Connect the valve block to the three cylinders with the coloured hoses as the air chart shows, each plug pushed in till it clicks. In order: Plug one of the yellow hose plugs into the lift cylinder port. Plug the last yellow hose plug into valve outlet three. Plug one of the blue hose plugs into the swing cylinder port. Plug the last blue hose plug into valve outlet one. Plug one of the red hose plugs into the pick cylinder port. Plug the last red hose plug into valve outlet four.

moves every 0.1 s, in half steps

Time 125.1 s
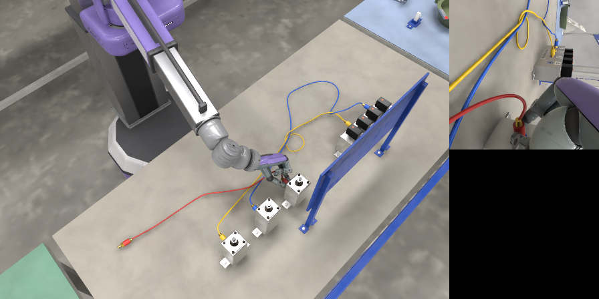C559 R535753373553567447569502572000t516540621i516563622m507533570r492529564l483531556e478712398

R496502498r499500500l499500500
R494502500r499500500l501500500
R494500502t500499500i500499500r500501500l501500500
R492494506t500498500i500499500r501500500
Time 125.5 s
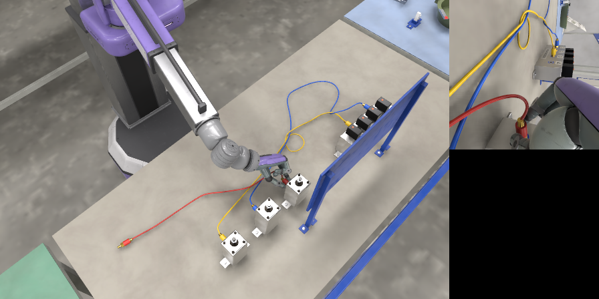C559 R534754373553566447570502572000t516538621i516567623m507533570r492529564l483531556e477712399

R481476515t500495500i500502500m500500501l500500501
R467456526500504500500t499491501i499504500m500502505r500501504l500500506
R448444531500518500500t499491501i499504500m500501510r499501506l500500510
R433442528500532500500i499502500m500502512l500500506
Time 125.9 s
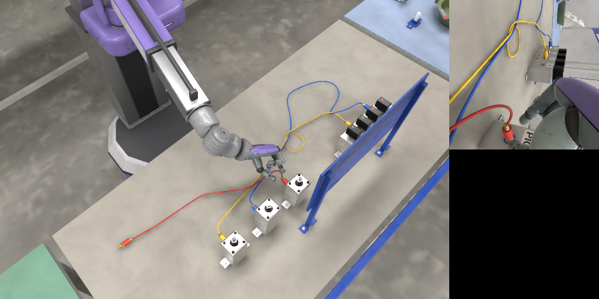C559 R528747377550566445573502568006t516531622i516570623m507534575r492530568l483531560e472706405

R421450520500538500500i499499500m500501507r499500503l499501508
R415458513500540500500i500497500m500502505r500501503
R412468501500540500500i500497500m500501503r500501503l500501506
R411476491500540500500m500501503r500501503
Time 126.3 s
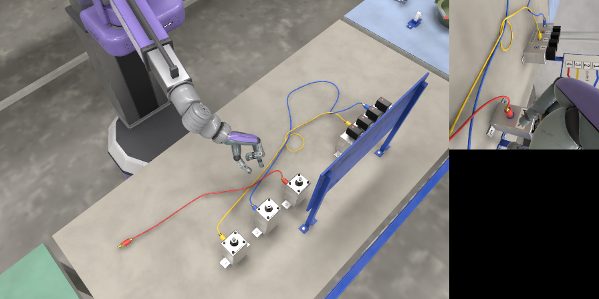C559 R509738379531567432590502543009t515528622i515568623m507535584r492531575l482532568e459698419

R413486479500540500500m500501503r499501503
R414492469500540500500l500501502
R416496461500540500500r500500502
R416498459500540500500
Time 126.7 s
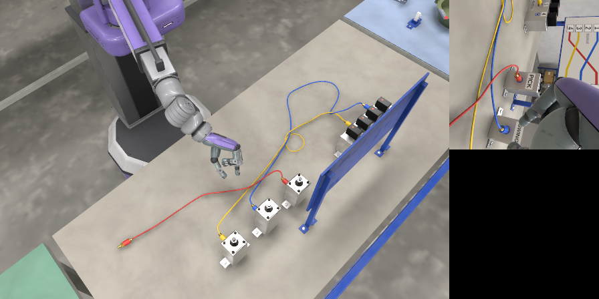C559 R493736373514567427598501520009t515528622i515568623m507536586r491532577l481532570e448697424

R418500459498540502500
R415500457498540502500l501500501
R415498457500542502500
R415498455500542500500
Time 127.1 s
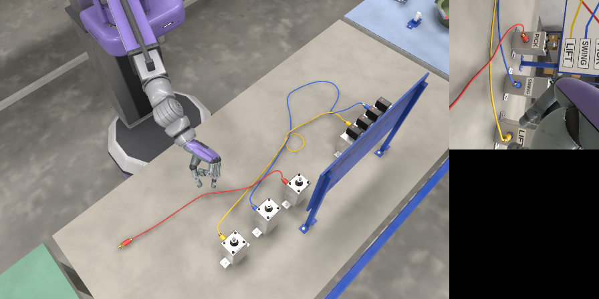C559 R474736364491567426599501489009t515528622i515568623m507536586r492531578l482532571e441696424

R417500455500540500500
R417500455500540502500
R415500455500542502500
R415500455498542502500
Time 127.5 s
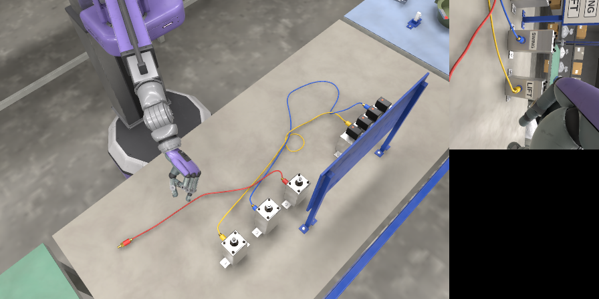C559 R456736355471567432593501462009t515528622i515568623m507536586r492531578l482532571e436696421

R415500455498540502500
R417502457500540502500
R417512455500540500500
R419524454500542500500
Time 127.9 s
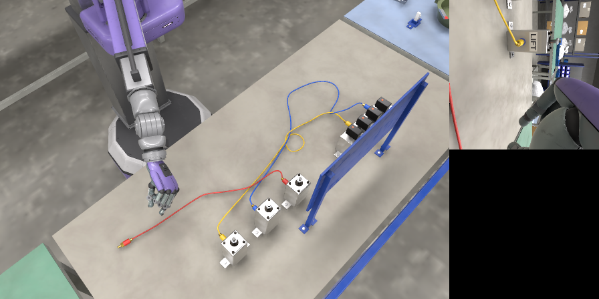C559 R439738346454567442579501439009t515528622i515568623m507536586r492531578l482532571e432697415

R426540458500542502500
R432550462500540502500
R440552467500536502500
R450548473500532502500
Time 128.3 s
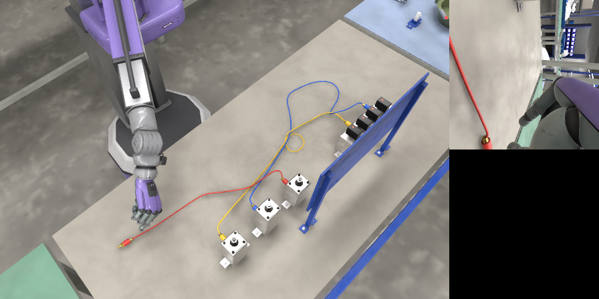C559 R426747339441568456561501421009t515528622i515568623m507536586r492531578l482532571e430705407

R471530484500520502500
hold
R498502500
hold
hold
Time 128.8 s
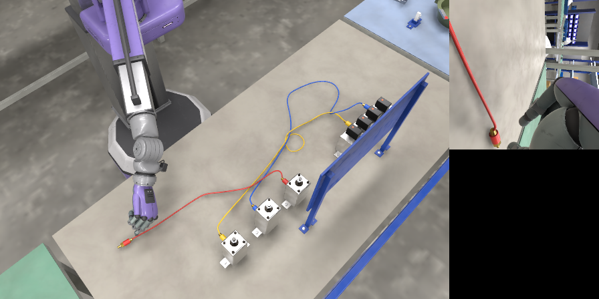C559 R423750338438567460556502417009t515528622i515568623m507536586r492531578l482532571e430708404

hold
R483518485500502500500
R470536472
R464546468500502500500
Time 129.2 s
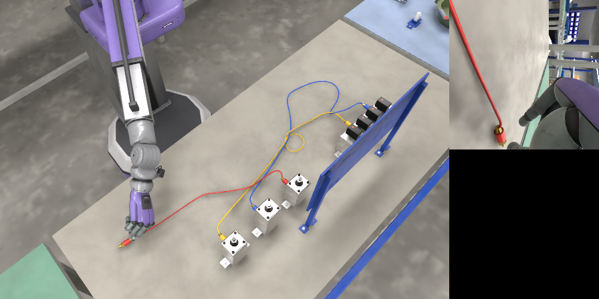C559 R420755334437567460555502416009t515528622i515568623m507536586r492531578l482532571e428711401

R471544476500502500500
R477538483
R485530489
R492518496
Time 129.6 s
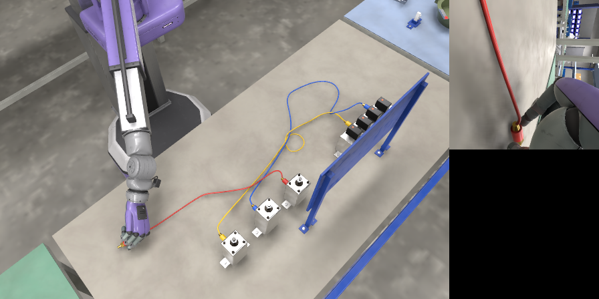C559 R416762331437567461554502416009t515528622i515568623m507536586r492531578l482532571e425718396

hold
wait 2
Rt501501501i500497500
Rt501504500i501494499
R500500500
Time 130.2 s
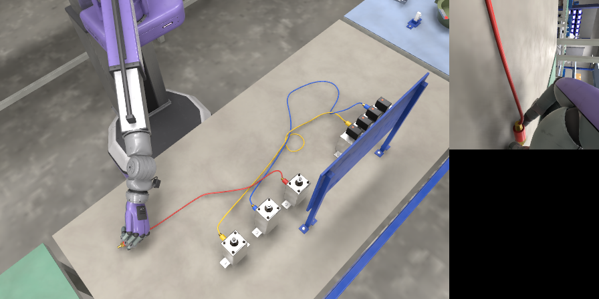C559 R416763331437567461554502416007t514529622i515565623m507536586r492531578l482532571e425719396

Rt501505500
Rt501505500i500501500
hold
Rt501505500
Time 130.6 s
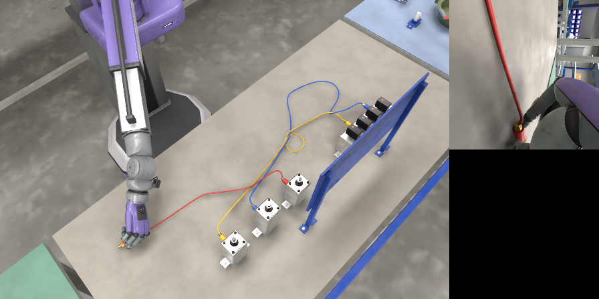C559 R416763331437567461554502416002t514533622i516564622m507536586r492531578l482532571e425719396

Rt501505500
Rt501505500i499503501
Rt501506500i499506501
Rt502505498i500501500
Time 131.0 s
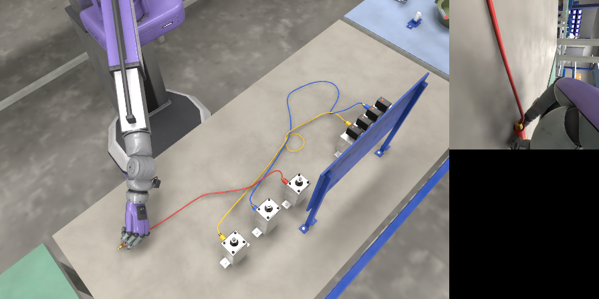C559 R416763331437567461554502416000t513537623i515567623m507536586r492531578l482532571e425719396

Rt503517493i502486497m500499497r500499496l501500497
Rt505525488i504475493m500498496l501499496
Rt505526487i505472492m500498496r500499496l502499496
Rm500498496r500499496l502499496
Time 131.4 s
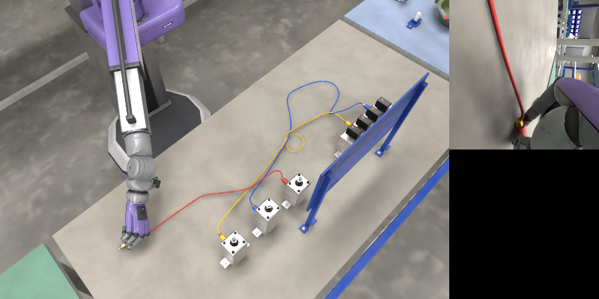C559 R415762331437567460554502416000t515541621i517565623m507536585r492530575l483531567e425719396

Rt504524488m500498496r500499496l502500496
Rt505525487i497475491m500498496r500499496l501499496
Rm500498496r500499496l501499496
Ri493480492m500498496r500499496l500499496
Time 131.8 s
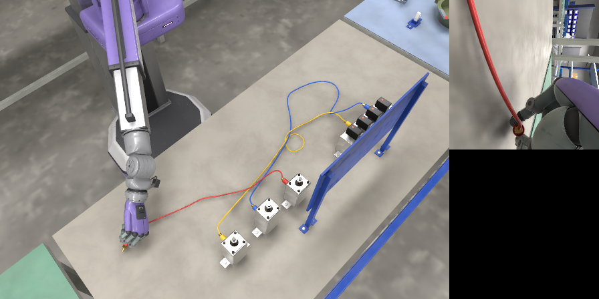C559 R416760330437567459554500416000t510542621i528558622m506537583r492529572l484531562e425718396

Ri491483493m500499496r500499496
Rt510524488m501499496r500499496
Ri500478492m501499496r500499496l500501499
Rt509518493i503483495m500499496r500500496l501501499
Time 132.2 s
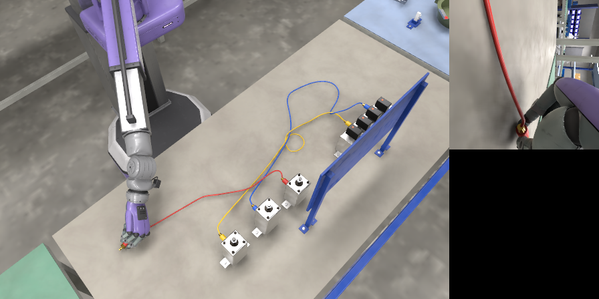C559 R416763331437567461554501416000t508541621i516563622m507537579r492528567l483530558e425719396

R498500500500500500500t508520492i503480494m500499496l500501499
Rt507522490i502477492m500499496
Rt507525488i504474491m500499496r500501497
Rm500499497
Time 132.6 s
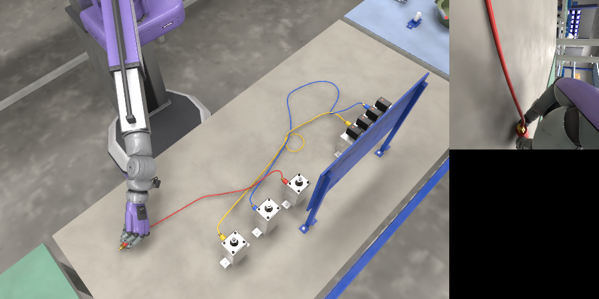C559 R416763331437567460554501416000t508540621i516562622m507536575r492528565l483531557e425719396

Rt507525488m500498498l501500500
Rt507525488m500498498
hold
Rt507524489m500499497
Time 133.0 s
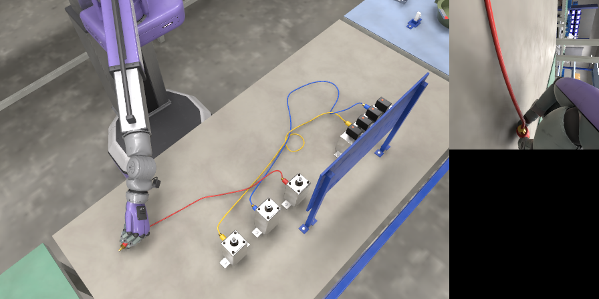C559 R416763331437567460554501416000t505541621i516562622m507534573r493529564l483531556e425719396

hold
hold
hold
R500500502
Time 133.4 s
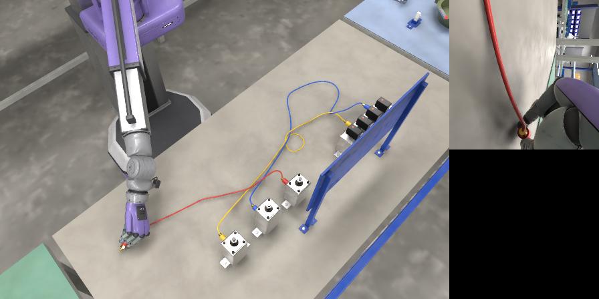C559 R415763331437567460554501416000t502542620i516561622m506534571r493529564l483531556e425719396

hold
Rt507514495i503485496
R500498502t501502500i500498500m500500499r500500499
Rt501499500i500501500m500500501r500500501
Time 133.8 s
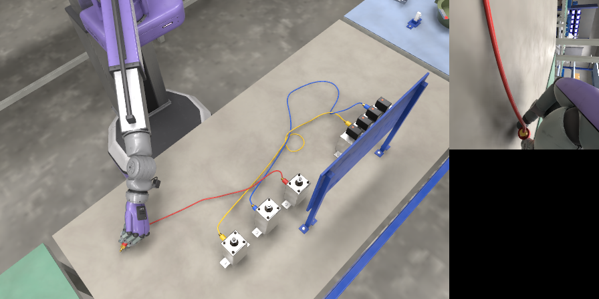C559 R415762331437567460554501416000t501541620i517560622m506534571r493529564l483531556e425719396

Rt501499500m501500500r499500500
Ri499501500m501500500r500500499
Rt501500499i500502500m500500499r500500499
Rt501497500i499505501m499500500
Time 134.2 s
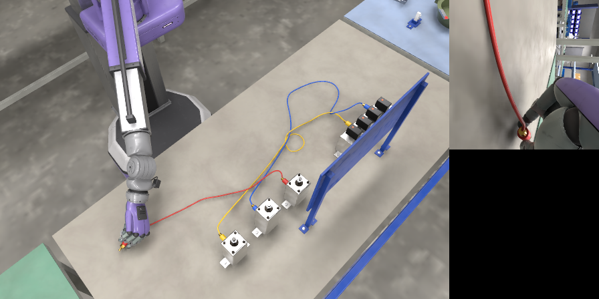C559 R416763331437567461554501416000t501539620i516563622m507534572r493529564l483531556e425719396

Rt507489501i499509501m499501503r499501504l499501504
R498498500t510487502i499511501m500500508r499501506l499500505
Rt510491501i500507500m500501507l499500509
Rt507496501i500502500m500500508r500499506l500499508
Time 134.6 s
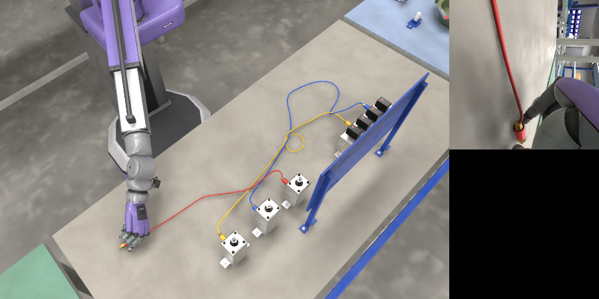C559 R415763331437567461554502416011t511527622i515573623m507534578r492530570l482531562e425719396

Ri500499500m500501506r500500506l500501508
Rm500501506
Rm500501503r499501503l500502504
Ri500498500m500501503r499501502
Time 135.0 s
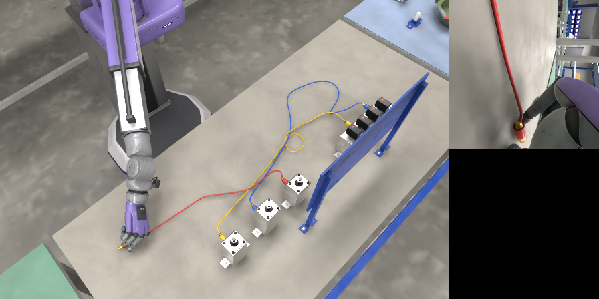C559 R415763331437567461554502416012t514526622i515572623m507535585r492530576l482532569e425719396

Rt501500500i500497500
Rr500501501
hold
Ri500499500
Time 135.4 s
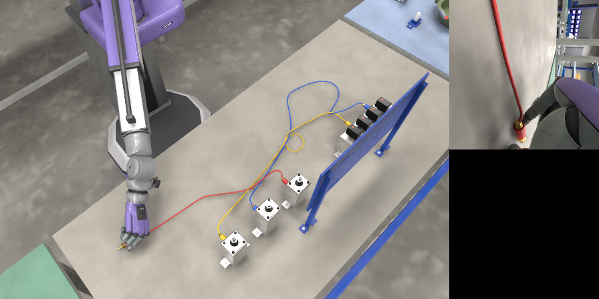C559 R415763331437567461554502416011t514526622i515569623m507536586r491531578l481532570e425719396

Rt501501500
hold
R502498500500498500500
R504498500500496500500
R504500500500496500500
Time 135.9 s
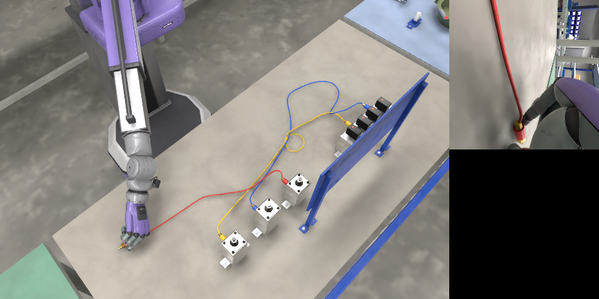C559 R416763331438567460555502417011t514526622i515569623m507536586r491531578l481532570e425719396

R502500500500496500500t502501500
Rt501500500
hold
Rt502501500
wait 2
Rt501504500i500496500
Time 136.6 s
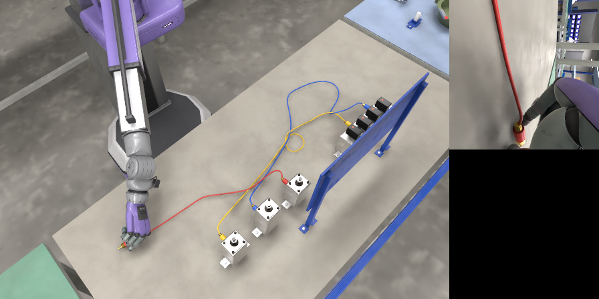C559 R416763330438567459557502418011t514526622i515569623m507536586r491531578l481532570e424719396

Rt501506500i501494499
Ri501494499
Rt501506500
Rt501506499i500501500
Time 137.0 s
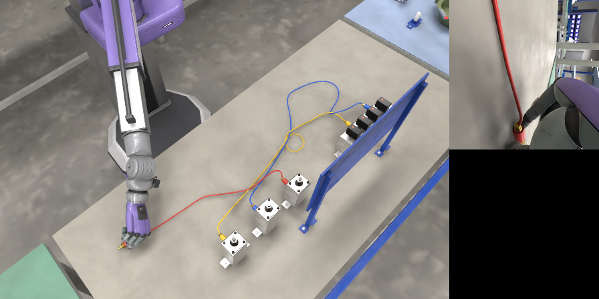C559 R416763330438567459557502418003t514531622i516563622m507536586r491531578l481532570e424719396

Rt501506500
Rt501505500
Rt501505500i500502501
Rt501506499
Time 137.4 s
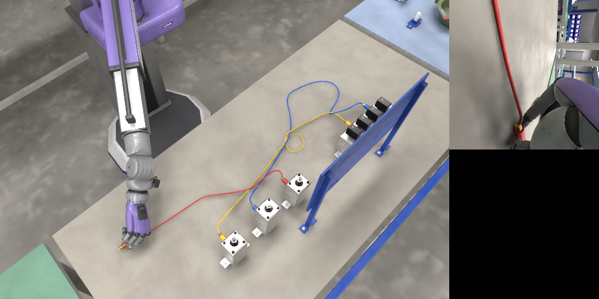C559 R416763331438567459557502418000t514536623i516564622m507536586r491531578l481532570e424719396

Rt501503499i499504501
Rt502509496i500496499m500500498r500500498l501500499
Rt503515494i502489498m500498496r500499496l502499496
Rt503516494i502486497m500498496r500499496
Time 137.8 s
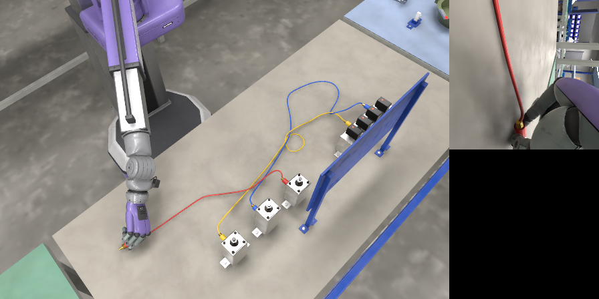C559 R416763330438567459557502418000t514539621i515566623m507536586r491531577l482532570e424719396

R500500502t501510497i501491498m500498496r500499496l502499496
Ri501490498m500498496r500499496l502500496
Rt501508498i501493499m500498496r500499496l501500496
Rt502510497i501491499m500498496r500499496l501499496
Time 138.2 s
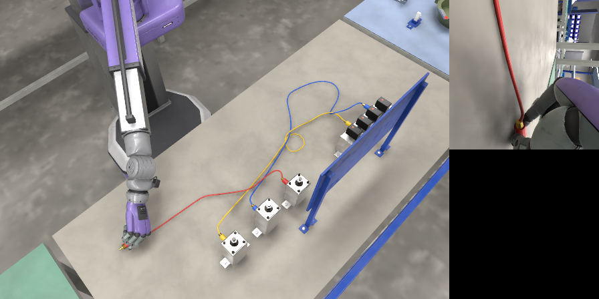C559 R416763331438567459557502418000t514540621i515565623m506535583r492530572l483531563e425719396

Rt502512496i502488498m500498496r500499496l501499496
R498500500t503515494i502486497m500498496r500499496l501500496
Rt503517493i502485496m500499496r500499496
Rt503518492i502484496m500499496r500499496
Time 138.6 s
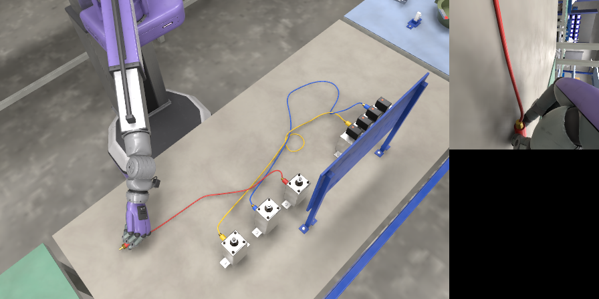C559 R416763331438567459557502418000t514540622i515564623m506535581r492528568l484531558e425719396

Rm501499496r500500496l500500499
Rm501499496
Rt503517493i503483496m500499496
hold
Rm500499496r500500497
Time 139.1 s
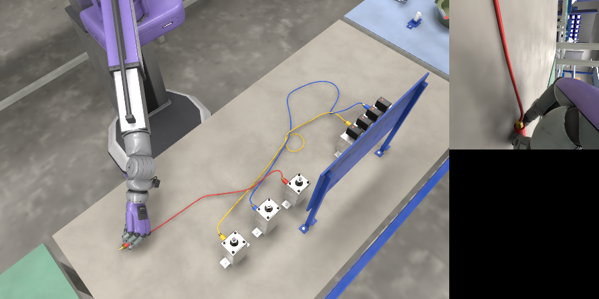C559 R416763331438567459557502418000t514540622i516565623m506534576r492528565l483531557e424719396

Rm500499496
R500492502t503520490i503479494m500499496
R506470506500496500500t503522489i503478493m500499496
R517442513500490500500t503518492i502482495m500499496
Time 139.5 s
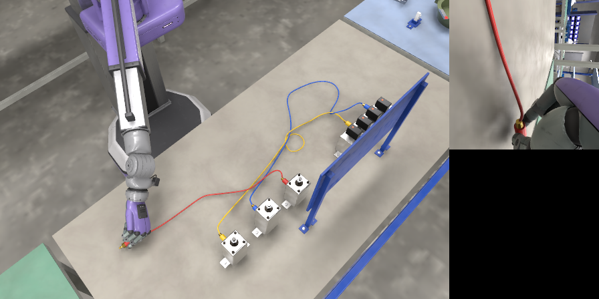C559 R417759331439567458558502419000t514541621i515564622m507533572r492528564l483531557e425717397

R534420526500482500500t502511496i501490498l500501500
R548414539500474500500t502509496i501491498
R565422550500470500500t502510496i501490498
R575440558500470500500t502512495i502486497l501500501
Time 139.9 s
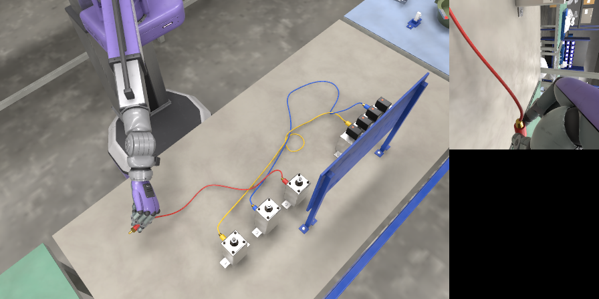C559 R428743339447567448571502430000t514540621i515565623m507532570r492528564l483531556e427704405

R588464563500470500500t502515494i502484496
R592486569500470500500t503517492i503482495
R596496571500470498500t503519491i503479494
R594500569500470498500t504522489i504477493
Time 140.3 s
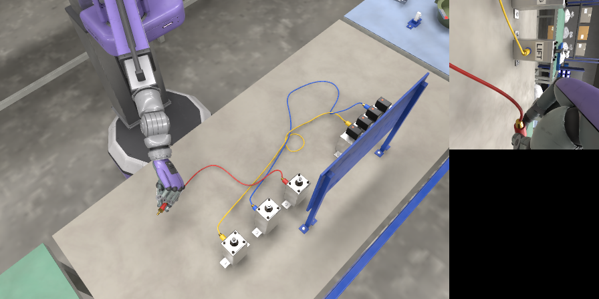C559 R445740350457566439583502444000t514540621i515564622m507532570r492528564l483531556e434700418

R596502569500468498500
R594504569500468500500
R596504569500468500500
R596502569502470500500
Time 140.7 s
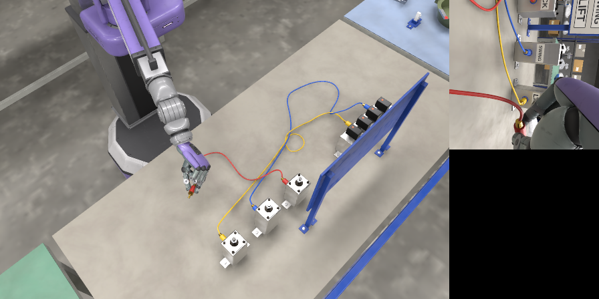C559 R464741364471566431593502463000t514541621i517565623m507532570r492528564l483531556e442700429

R596502569502470498500
R594502569502468498500
R594504567500468498500
R596502569500468498500
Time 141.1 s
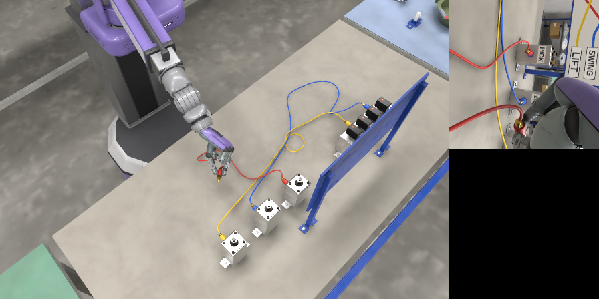C559 R487741379488566426599502486000t514541621i517565623m507532570r492528564l483531556e451700438

R596502569502468500500
R596502569502468500500
R596502567502468498500
R596502567500470498500
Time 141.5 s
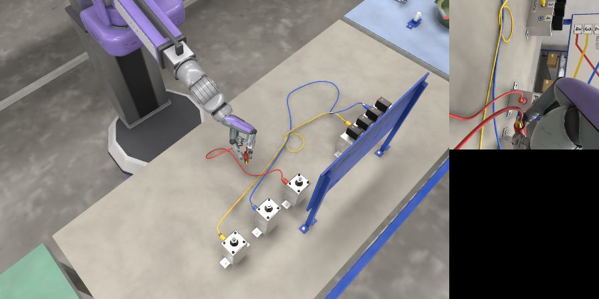C559 R506742392504566425600502507000t514541621i517565623m507532570r492528564l483531556e460700444

R596502567500470498500
R596502567500468500500
R594502565502468500500
R596502567502468498500
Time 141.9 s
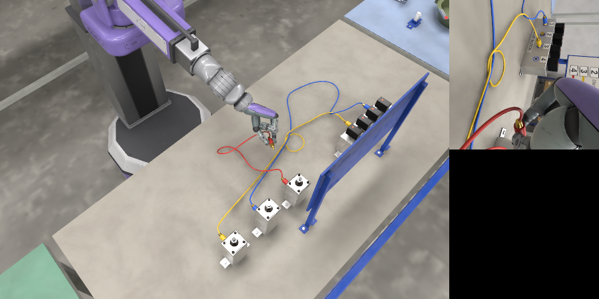C559 R526742406519566427596503527000t514541621i517565623m507532570r492528564l483531556e472701450

R594502565502468498500
R594502565500468498500
R594500565500468498500
R596500567502468500500
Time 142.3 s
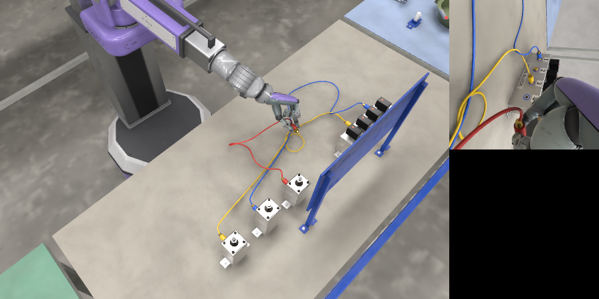C559 R546742419534566433588502547000t514541621i517565623m507532570r492528564l483531556e484702453

R596502565502468500500
R595504559502470498500
R597506543500470498500
R591506521500472500500
